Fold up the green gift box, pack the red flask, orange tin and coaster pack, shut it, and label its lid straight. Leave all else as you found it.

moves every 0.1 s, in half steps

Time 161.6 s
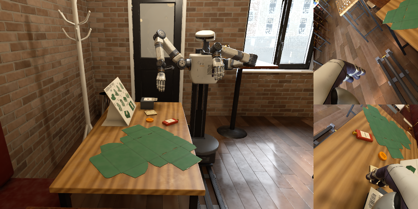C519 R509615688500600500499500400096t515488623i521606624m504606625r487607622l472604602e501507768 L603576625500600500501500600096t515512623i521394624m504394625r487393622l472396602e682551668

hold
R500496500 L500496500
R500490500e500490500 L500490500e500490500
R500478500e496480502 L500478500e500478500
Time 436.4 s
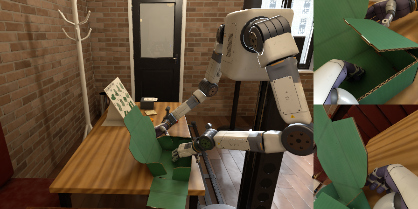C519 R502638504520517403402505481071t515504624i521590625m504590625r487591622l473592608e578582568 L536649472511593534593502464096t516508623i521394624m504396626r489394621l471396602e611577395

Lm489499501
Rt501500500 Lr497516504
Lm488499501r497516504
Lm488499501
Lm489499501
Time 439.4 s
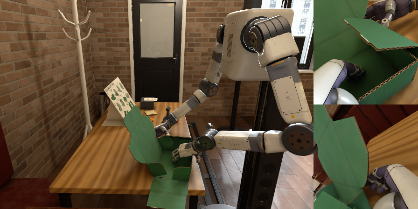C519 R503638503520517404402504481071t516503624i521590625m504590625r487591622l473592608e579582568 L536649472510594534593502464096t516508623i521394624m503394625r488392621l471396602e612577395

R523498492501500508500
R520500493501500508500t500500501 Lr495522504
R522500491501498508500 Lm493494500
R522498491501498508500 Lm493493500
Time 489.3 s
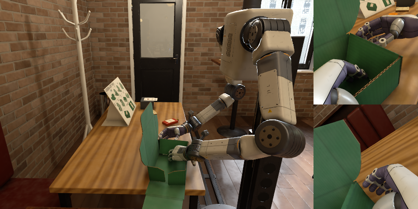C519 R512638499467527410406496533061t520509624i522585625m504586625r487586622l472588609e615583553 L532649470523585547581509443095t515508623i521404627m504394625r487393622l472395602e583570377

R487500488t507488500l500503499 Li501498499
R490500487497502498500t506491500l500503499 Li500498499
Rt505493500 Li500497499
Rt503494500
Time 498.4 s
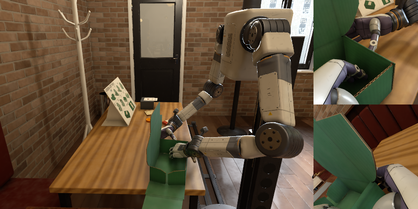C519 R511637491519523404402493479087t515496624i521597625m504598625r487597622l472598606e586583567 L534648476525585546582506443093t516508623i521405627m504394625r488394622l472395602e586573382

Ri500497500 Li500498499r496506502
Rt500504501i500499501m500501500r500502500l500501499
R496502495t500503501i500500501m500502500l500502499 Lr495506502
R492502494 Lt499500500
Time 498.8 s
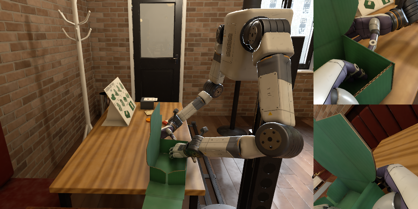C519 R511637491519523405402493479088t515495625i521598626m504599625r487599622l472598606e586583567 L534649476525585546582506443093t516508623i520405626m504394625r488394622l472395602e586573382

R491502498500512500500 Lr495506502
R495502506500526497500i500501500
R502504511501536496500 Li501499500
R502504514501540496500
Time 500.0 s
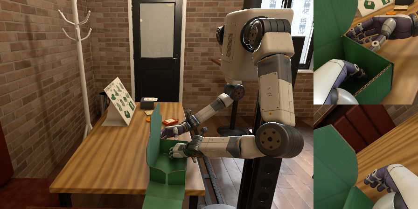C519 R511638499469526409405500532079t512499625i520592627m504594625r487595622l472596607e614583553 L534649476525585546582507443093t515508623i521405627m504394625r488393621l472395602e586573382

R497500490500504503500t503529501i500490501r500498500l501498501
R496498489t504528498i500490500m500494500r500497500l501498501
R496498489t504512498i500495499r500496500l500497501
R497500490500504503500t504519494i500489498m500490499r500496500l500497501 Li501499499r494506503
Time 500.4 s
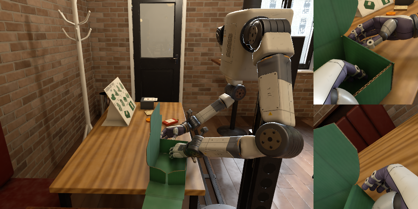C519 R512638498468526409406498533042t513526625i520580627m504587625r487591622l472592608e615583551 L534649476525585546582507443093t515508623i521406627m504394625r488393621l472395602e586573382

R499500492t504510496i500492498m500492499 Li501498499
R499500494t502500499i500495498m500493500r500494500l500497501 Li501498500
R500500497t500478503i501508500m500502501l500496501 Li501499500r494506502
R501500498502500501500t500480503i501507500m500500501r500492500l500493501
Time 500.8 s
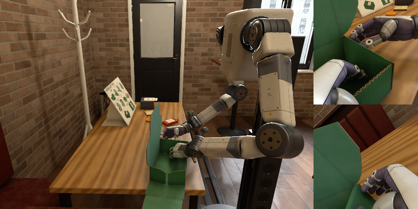C519 R512637497466526409406497534034t515530622i521577625m504581625r487585622l472588609e616583549 L534648476525585546582507443093t515508623i521406627m504394625r488393622l472395602e586573382

R502502497t500475503i500506500m500501500r500496500l500497500 Li501497499
R505502494i500499500m500497500r500495500l500494500 Li501498500r494506501
R504502491499500502500t502482501
R506502489500500503500t502488501i500499500m500499500r500499500l500499500 Li500498500r494506501
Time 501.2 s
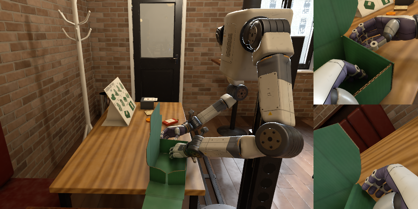C519 R513637498466526410406496534045t513518624i521579625m504579625r487580622l472581609e617583549 L534649476525585546582507443093t515508623i521406627m504394625r488393621l472395602e586573382

R504502488t502498501i500499500r500496500l500497500 Li500495499
R505500486t502508500i500496500m500498500l500497500 Li500494498
R505498486506502509500t503516498i500492499m500496499 Li501493498
R503494490513504522500t503518496i500489498m500494499
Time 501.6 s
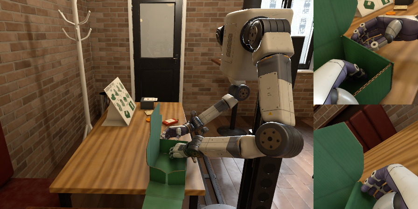C519 R515637497465527411406490534032t513528623i521573625m504577625r487576622l472579609e619582547 L534649476525585545582507443095t515508623i520402626m504394625r487393621l472395602e586573382

R498492489519504529500t502493501i500501500m500498500 Li501494498r494506503
R498492493521504533500t502483503e504500458
R501492496521504533500t501478504e501500476 Li501497499r494507503
R503494492521504533500t502478503e497500483 L506520502
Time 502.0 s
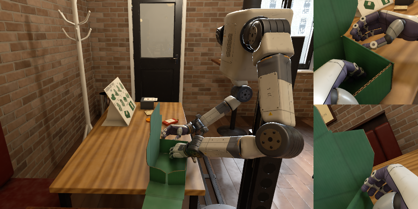C519 R515635497455531416413464533035t513525623i521575625m504575625r487576622l472579609e620582539 L534649476525585546582507443096t515508623i520400625m504394625r487393622l472395602e586573382

R506494489522502531500t503479502e497500488 Li501500500
R505494486525502531500t505481501e496502492 Lt501500500i501501500
R506496485525500531500t506483501e496502495 Li501502501
R506498485523500529500t506484500e494502495 Li502503501
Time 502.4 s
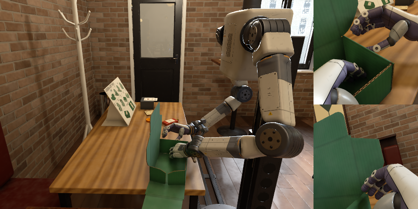C519 R516633497447534422424440525044t512517624i521575625m504575625r487576622l472579609e620582539 L534649476524585546582507443096t516508623i520401625m504394625r487394622l472395602e586573382

R505496484523500529500t507486500e493502492 Li502504501
R505496484525502531500t507489500i500501500m500501500r500501500e493502492 Li501504501
R504498485526498529500t508492501e490504500 Lt499500500i501503501
R502500484524494528500i500501500m500501500l500501500e486506505 Li501503501
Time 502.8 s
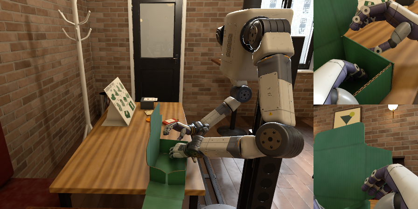C519 R517631495440536428439421511050t513511624i521576625m504576625r487577622l472579609e619582539 L534649476524585546582507443094t516508623i521405626m504394625r487393622l472395602e586573382

R499500484524490525500t504503500i500498500m500499500
R500498483524488525500t503512500i500496500r500501500
R499498484524488528500t502516498i500495499m500498499
R498496486524488528500t503516498i500495499m500497499r500499500l500499500 Li500499500
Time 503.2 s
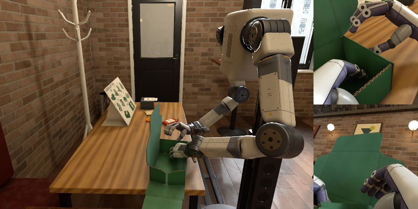C519 R519631493439538430455411491042t512516624i521572625m504575625r487578622l472579609e617583541 L534649476525585546582507443093t516508623i521406627m504394625r487393622l472395602e586573381

R493498490522482521500t503504500i500503500m500501500r500499500 Lr495506502
R490498490520472513500t504500501i500505501m500502501
R489500494514476505500t505500501
R491504496t505501501 Li500498499
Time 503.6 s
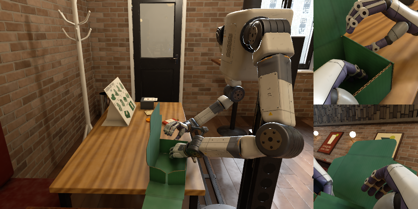C519 R518631493447542427465410474043t514517624i521576625m504576625r487577622l472579609e612584548 L534649476525585546582507443093t516508623i521406627m504394625r487393622l472395602e586573382

R494504495500496500500t505501501
Li500497499
hold
Rt505501500 Li500497500
R495504494503492500500t503502500i500499500m500499500r500499500l500499500 Li500498500
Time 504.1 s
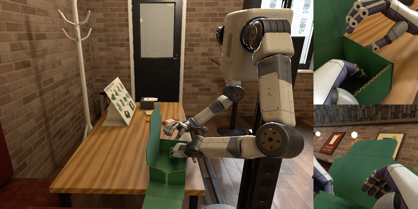C519 R518631493447543427465410473044t514517625i521576625m504576625r487577622l472579609e612584549 L534649476525585546582507443094t516508623i521405626m504394625r487393622l472395602e586573382

R493504492512480501500
R489506492516470502500t502504500i500498500r500498500l500498500e456500549
R489506492519466501500t502509499i500496500m500498500e447500555
R489506492519466501500t502515497i500493499m500497499r500497500l500497500e444498548
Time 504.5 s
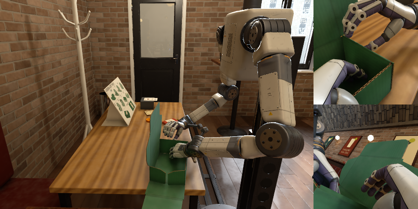C519 R518631492461551423472414457040t515519625i521574625m504575625r487575622l472577609e605584558 L534649476525585546582507443094t516508623i520405626m504394625r487393622l472395602e586573382

R489506492519466501500t502521495i500490498m500495499l500498500e442498542
R487506490522472501500t501515497i500494499r500494500l500494500e453494537 Lr495506501
R486504489529486501500t500507499i500501500m500499500e474492535 Li500498500
R487502488533496502500t499503500i500504501m500501501
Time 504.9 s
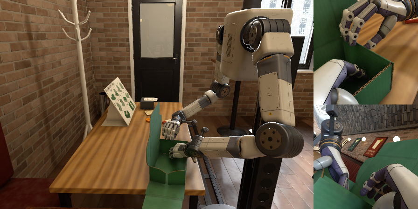C519 R518633491474564428482423438027t517526623i521566624m504570624r487570622l472571609e596583567 L534649476525585546582507443094t516508623i520404627m504394625r487393621l472395602e586573382

R488506489536500505500
R487508490538502503500m500501500 Lr495507503
R487510490538502503500 Li501498499
R489510492539504504500 Li501497499
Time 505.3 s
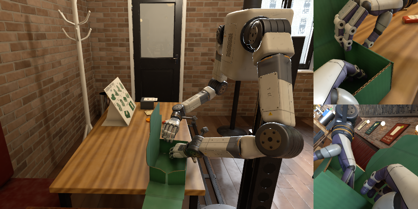C519 R516635490472581448484442420030t517525624i521569625m504572625r487568622l472570609e594580575 L534649476525585546582507443094t516508623i520404627m504394625r487392621l472395602e586573382

R490510493538504506500
R489510494537504507500 Li501499500
R489510494536504509500t500505499i500498500m500498500r500498500l500498500 Lr495508503
R491510496537504510500
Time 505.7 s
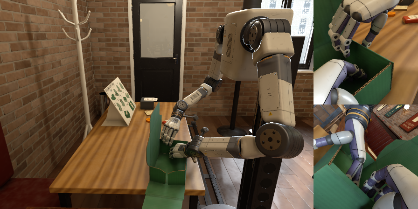C519 R515637490467590472484465408029t516526624i521569625m504571625r487568622l472570609e588578580 L534649476525585546582507443094t516508623i520404626m504394625r488393621l472395602e586573382

R492512497537504510500t500505499i500498500m500498500r500498500l500498500
R491514498537506510500t500506499i500498499m500498500r500498500l500498500 Li502498500
R491514498537506510500t500507499i500497499m500498500 Lr495508503
R491512498530504507500t500507499m500498500 Li502497499
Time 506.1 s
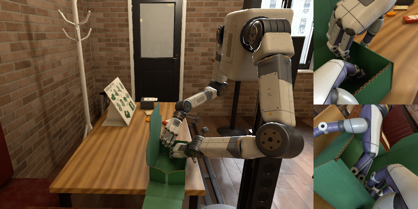C519 R514639490459591498482489402022t516530623i521566624m504569625r487565622l472567609e595582569 L534649476525585546582507443094t516508623i521404627m504394625r488393621l472395602e586573382

R493506500516502505500t500508499i500497500m500498500r500499500l501499500 Li502495498
Rt500509498i500497500m500497500r500499500l501498500
Rt500510497i500496499m500497499r500498500
Rt500512497i500496499m500496499r500497500l500497500 Lr495509503
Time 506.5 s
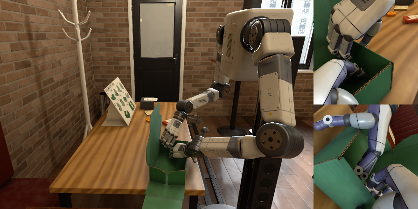C519 R514640491457590505481496402016t517532623i521562624m504565624r487564622l473566609e596583565 L534649476524586546582507443095t516508623i521402625m504394625r488393622l472395602e586573382

Rt500512496i500496499 Li501498500
Rt500513496i500497500m500498500 Li500499500
Rt500514496i500497500m500498500r500499500l500499500 Li500500501
R496502495498500499500t500515495i500497499m500498499r500499500l500499500
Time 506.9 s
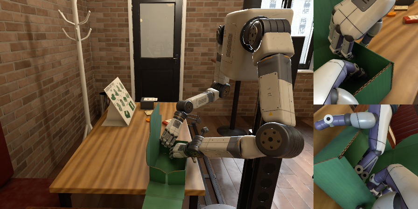C519 R513640491457590505481497402011t517534623i521558623m504562624r487562622l473563609e596583565 L534649476524586546582507443095t516508623i521402626m504394625r488393622l472395602e586573382

Rt500512497i500498500m500498500r500498500 Li500501500r495509502
Rt500510497i500499500m500500501l500499500
Rt500508498i500501500m500501501 Li501499499
R495502496t500509497
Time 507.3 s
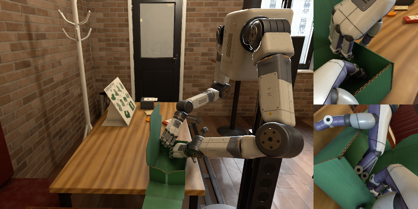C519 R514640491458590505481496402011t516534623i521558623m504562624r487560622l472562609e596583565 L534649476524585546582507443095t516508623i521403626m504394625r488393621l472395602e586573382

R496502499t500513496i500498499m500499499 Li501499500
R496502502t501515495i500497499
R496502502t501516494i500496499m500498499 L510512497i501501500
Ri499495499 L510506493496504489500i500501500
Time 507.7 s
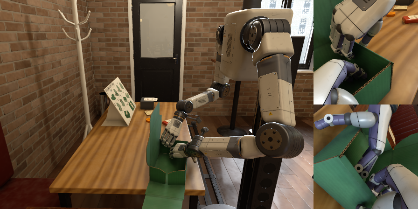C519 R514640491458590505481496402008t517537622i521559624m504560623r487560622l472562609e596583566 L534648476525585545582506443094t516508623i521403626m504394625r486392621l472395602e586573381

Rt500514495i499494498m500498500r500499500l500499500 L504504481484502491500
R498502499500498500500i499492498r500496499 L499504467473498493500t499503501i500494499
R500506500500498507500t500511497m500497500l500498500 L494504458464496495500t500504500i500491498
R503510502501498516500t500510497 L489504457462496497500t500503500
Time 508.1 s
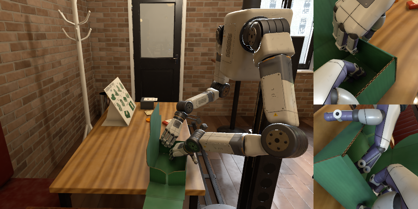C519 R513640491454589504483495402007t516538622i520559624m504560624r487559622l472560609e597583566 L533647470525592530582496443096t515511623i521397625m504394625r487394622l472395602e591574382

R506514502501498518500t500509498i500494499 L488504456462494497500i500496499
R504518501501498518500t500506498i500497499m500499499 L486506455461494499500
R506522502501496518500t501503500i500498500r501497499 L487506458461494499500
R507522500501496518500t501500500i500499499m500501500 L487506458463494500500r496504501
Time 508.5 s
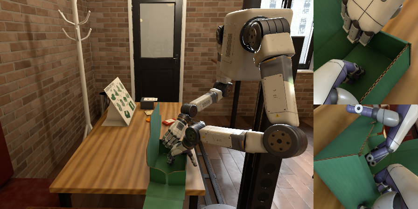C519 R514642491442581503486493401008t514537623i520560625m504560624r487559622l472560609e601583567 L530647461523597507584483449096t515512623i521394624m505394625r485399623l472395602e593575385

R506518502i500499500r501498499 L487506458463494500500r497502500
Rt502499500i500499500m500501501r500499499 L488504456463494500500r498500500
Ri500498499r500499500 L486504455463494500500m497501501r500495499
Ri500497499m500499500r500499500l500499500 L487506458463494500500r501494499
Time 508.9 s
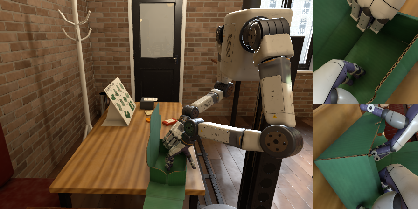C519 R514643491439579503486493401011t516535623i521561625m504562625r487560622l472560609e602582567 L527646452521596484586474457096t515512623i521394624m506393624r484398623l471395602e593577388

Rt500502500i500499500m500499500 L488506459463494500500m496501502r502495499
Rt500503500i500498500r500498499 L488508459463494500500r502497499
Rt500504499 L491514468474496498500r502498499
Rt500502500 L496524482
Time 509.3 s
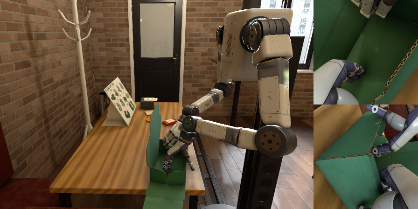C519 R514643491439579502486493401010t516537623i521561625m504562625r487560622l472560610e602582567 L525646447519593468588469464096t515512623i523393624m502394626r487393622l472395602e590579392

Rt500501500 L498534486492498494500i498501500m501500499r501500500
Rt500499500i500498500 L500540487
Rr501498499 L502540487m502499499
Rt500499500 L504540485i502502501
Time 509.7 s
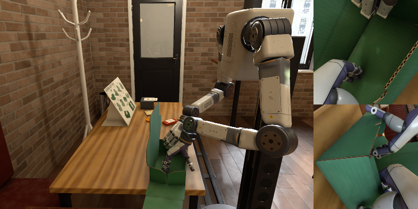C519 R515643491439579503486493401011t515536624i521562626m504562625r487560622l472560610e602582567 L524646447516594469589473464096t514516621i518393623m503395625r487393622l472395602e591579392

Rt500499500i500499499 Lt501495502m501498500
Rr500499500 Lt501494502i503502501m501498500
Lt501492503
Rt500497501m501500500r500502499l500503500 Li504503501
Ri501499500 Lt502491503m501498500
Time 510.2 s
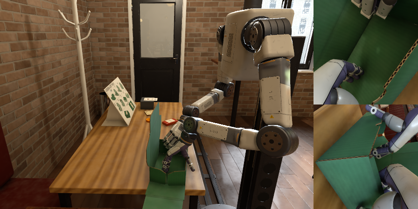C519 R515643491439579503486493401014t515534624i521563625m504562625r487562622l472561610e602582567 L524646447516594469589473464096t514518621i518393623m504394625r487393622l472395602e591579392

Rt500496501i501500500m500501500r500503499l501506499 Lt502489503i505505501
R496508499502502504500 Lt502488503i505506502
R495512496504504511500t500498500i500500499m500501500 L504538485491498486500t502490503i505509503m501498500
R495512496505506514500t500498500i500501500m500502500r500502500l500502500 Lt501492502i505512504
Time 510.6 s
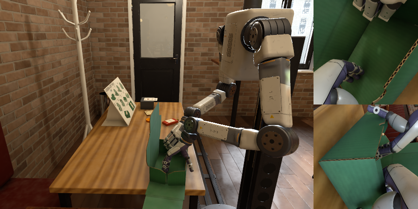C519 R515644491435576505485494401018t515530625i521564625m504564626r487564621l473566609e605583564 L524647447515594469590474464096t515512623i519393623m504395625r487393622l472395602e591579392

R495512496505508514500t500501500i500498500m500499500r500499500l500499501 L504536485i505514504m501497500
R495510496503506510500 Lt501494501i505514504
R494508498499502504500t500504500i499498500m500497500l500498500 Lt501497501i506515504
R494506501494500501500t500505499i499497499m500499499r500494500l500494500 Lt500499500i505516504m500497500
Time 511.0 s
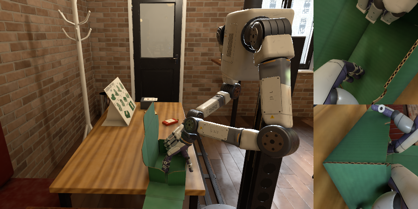C519 R515645491431572508482493402016t515533625i521564626m504563626r487563621l473564609e610583559 L524646447515594469590474464096t517509623i520393623m505394625r487393622l472395602e591579392

R493506502493500500500t501511497i499494498m500497499 Li505516504
R493502502494500501500t502518494i500490497m500495498 Lt499498500i505516504m499496500
R494498501t503526488i500485495m500492497r501495498
R493496500t503527487i499486495r501494498l500498499 Lt498499500
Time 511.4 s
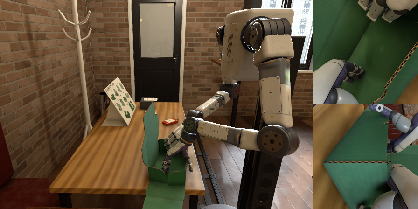C519 R515645491430572506482490402006t516538623i521559625m504560625r487561622l473561610e610583560 L524646447515594469590474464096t517509623i520394624m505394626r487393622l472395602e591579392

R494492498t503527487i499485495m501492497l500496499 Li506515504
R494490498 Lt498498500
Li506515504m499496499
Rl500496499
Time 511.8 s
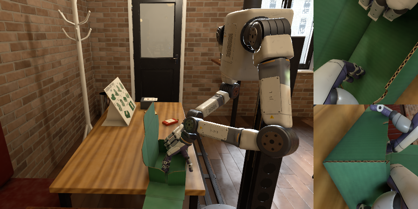C519 R515645491431572506482491402005t516538623i521558625m505559625r488560622l473561610e610583561 L524646447514594469590474465096t516509622i521394624m504392625r487393622l472395602e591579392

hold
Rr501494498 Lm500501500
Lm500503501
R494496498
R494502498 Lt498498501m500502500
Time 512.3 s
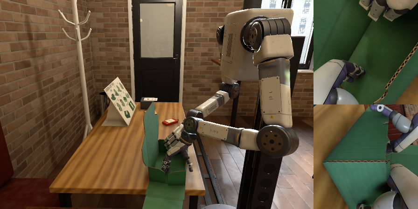C519 R515645491431572506482491402005t516538623i521558625m505559625r488560622l473561609e609583561 L524646447515594469590474465096t516509622i521394624m504393625r487393622l472395602e591579392

R494510498
R494516498
R494522498 Li506515504
R496528499i499489495m500495498r500495498
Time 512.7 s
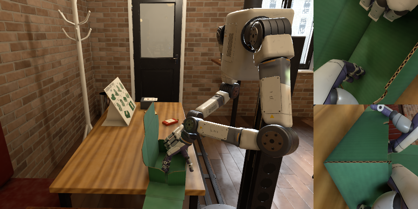C519 R515645491430571505482489402004t515538623i521556624m505558624r488559622l472560609e609583560 L524646447515594468590474465096t515511622i521394624m504394625r487393622l472395602e591579392

R494532501t504528487i499488495r500496499l500497499
Rm500495498
R494530501
Rl501498500
Ri500489495
hold
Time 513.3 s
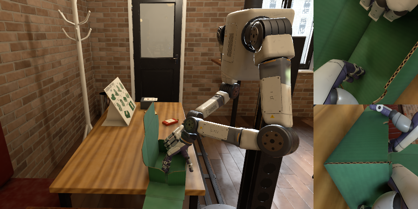C519 R515645491431572505481489402004t513538623i521555624m505557624r488559622l472561610e609583560 L524646447515594468590474465096t515510623i521394624m504394625r487393622l472395602e591579392

Rl501497499
R494536501 Lt500498500
R494540501
R494544501 Li507516504
R494548501
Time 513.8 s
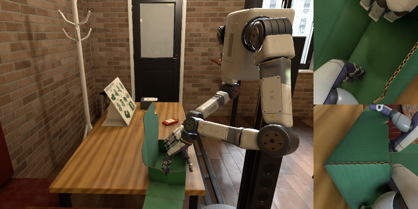C519 R515646490431572505481488403004t512537623i521555624m505557624r488559622l472560609e608583560 L524646447515594468590474465096t515509623i521394624m504394625r487393622l472395602e591579392

hold
hold
hold
R493542502
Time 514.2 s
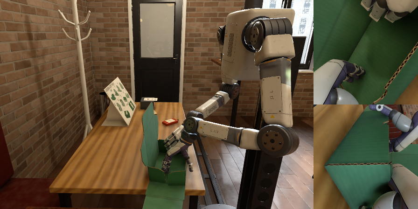C519 R515646490432573505481488403003t511537623i521555624m505557624r488559622l471560609e608583560 L524646447515594468590474465096t516509622i521394624m504394625r487393622l472395602e591579392

R493532502
R493518502l501498500
R492504501r500496498
R493496500
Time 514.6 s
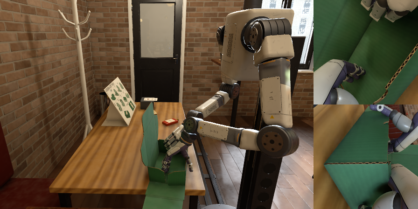C519 R515645491432573506481490402004t513538623i521556624m505558624r488559622l472561610e609583560 L524646447515594469590474465096t516510622i521394624m504394625r487393622l472395602e591579392

R493500500m500495497l501497499
R493508500t505527487
R494516498 Li506515503
R494522498 L507538488
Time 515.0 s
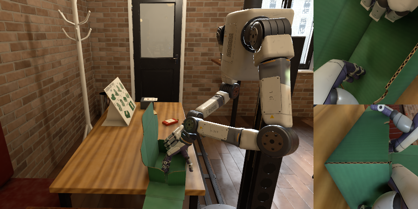C519 R515646491431572506481490402004t513538623i521556624m505558624r487559621l472561609e609583560 L524646447515594468590474465096t516510622i522394624m504394625r487393622l472395602e591579392

R494528501 Lt498498501i505515504
R494536501
R494542501 Lt498497501
R494546501
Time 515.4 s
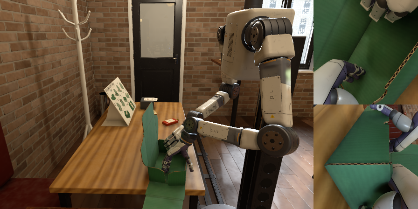C519 R515646490431572505481488403004t511537623i521555624m504557623r487559621l472560609e608583560 L524646447515594468590474465096t515511622i521394624m504394625r487393622l472395602e591579392

R493548502
Rr501497499
hold
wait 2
R493536502
